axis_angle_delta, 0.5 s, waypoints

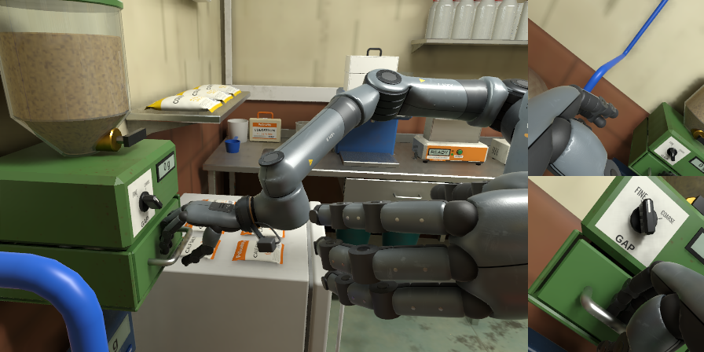R 764 63 1071, 57 0 -82, 82 -1 57, 27, tips 17 26 124, 25 68 125, 6 69 125, -15 76 122. L 484 360 1309, 50 -81 -30, -84 -54 7, 96, tips 17 13 122, 29 -106 124, 6 -107 125, -18 -107 121. Camera 561 607 1421, 8 -94 -33, -100 -9 2

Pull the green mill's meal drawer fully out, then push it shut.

right position: 0.8 -0.2 0.1; rotation: -0.66 0.49 0.57 0.2; gripper: 3.2; thumb: -0.1 -0.2 0.0; index: 0.1 0.3 0.0; middle: 0.0 1.0 0.2; ring: 0.0 -0.1 0.0
left position: 0.2 0.0 -0.1; rotation: 0.03 1.00 -0.04 0.1
